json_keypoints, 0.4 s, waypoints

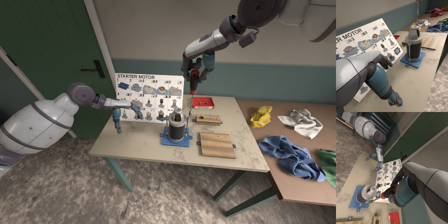R 646 -54 380, 17 -3 -99, 36 93 3, 11, tips 16 37 152, 23 81 155, 9 56 79. L 618 244 126, -18 -25 -95, -81 58 0, 111, tips 21 8 153, 34 -123 155, 9 -124 154. Base. Camera 206 7 610, 73 7 -69, 9 -100 0
{"right": {"points": [625.9, -50.1, 498.0, 640.2, -68.2, 379.2, 651.4, -39.0, 380.2], "thumb": [15.7, 37.0, 152.2], "index": [23.1, 81.2, 154.5], "middle": [8.9, 56.1, 78.6]}, "left": {"points": [639.8, 274.1, 239.8, 564.9, 282.3, 125.9, 671.2, 206.3, 125.4], "thumb": [20.9, 7.5, 152.9], "index": [33.6, -123.5, 154.7], "middle": [8.9, -123.7, 154.5]}, "base": [0.0, 0.0, 0.000]}

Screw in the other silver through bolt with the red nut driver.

{"right": {"points": [626.2, -61.4, 497.4, 644.6, -62.4, 378.4, 639.9, -42.5, 379.2], "thumb": [24.7, 78.8, 134.3], "index": [31.1, 40.0, 135.6], "middle": [8.9, 55.7, 79.0]}, "left": {"points": [640.2, 275.6, 239.4, 564.7, 282.5, 125.5, 671.9, 206.4, 125.7], "thumb": [20.6, 7.0, 153.2], "index": [33.4, -123.6, 154.8], "middle": [9.0, -123.6, 154.5]}, "base": [0.0, -0.4, 0.000]}
